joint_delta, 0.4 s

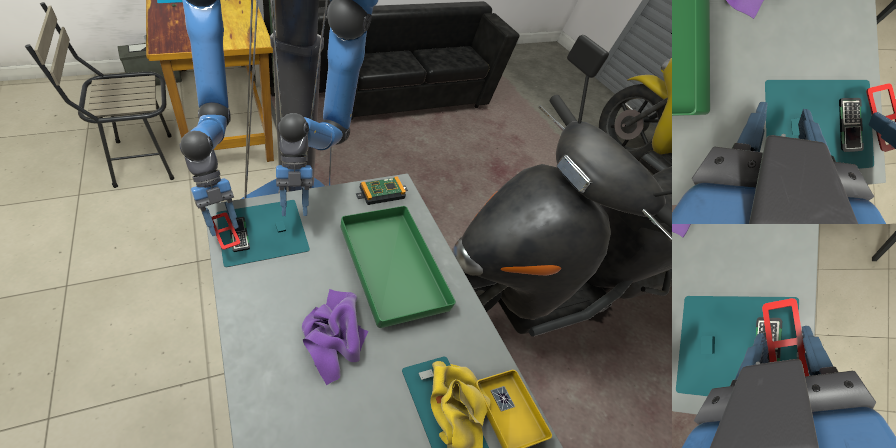R joints -22 16 104 13 -86 -20, 581 37 886, 42 41 -81, 70 -71 0, 50. L joints -12 -3 134 -18 -100 25, 482 204 912, 53 20 -82, 37 -93 1, 47. Torso joints 617. Base. Camera 1146 443 1741, -62 -11 -78, -28 96 8

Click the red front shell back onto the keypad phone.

R463465544411508630490 L529492514514503469500 B500500500
